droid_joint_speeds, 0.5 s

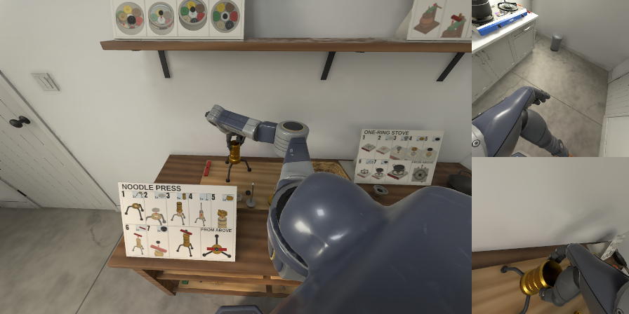R joints 54 87 -91 55 52 -91 96, 553 -545 206, 1 1 -100, -5 -100 -1, 47, tips 14 15 124, 24 77 125, 6 78 125, -10 42 56, -22 42 51. L joints 99 85 -41 110 81 -106 107, 366 459 433, 61 -37 -70, -10 -91 40, 96, tips 15 12 123, 21 -106 124, 4 -106 125, -13 -107 122, -28 -104 102. Torso joints 600. Base. Head -47 40. Camera 90 -61 691, 52 -56 -64, -73 -69 0

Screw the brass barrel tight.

[-0.25, -0.02, 0.08, -0.43, 0.00, -0.25, 0.34, 0.66, 0.000, 0.000, 0.000, 0.000, 0.000, 0.000, 0.000, 0.000, 0.000, 0.000, 0.003, -0.002, 0.000, 0.000, 0.000, 0.00, 0.00, 0.01, 0.00, 0.00, 0.00, 0.00, 0.00, 0.000, 0.000, 0.000, 0.000, 0.000, 0.000, 0.000, 0.000, 0.000, 0.000, 0.000, 0.000, 0.000, 0.000, 0.000, -0.001, 0.000, 0.000, 0.000, 0.00, 0.00]
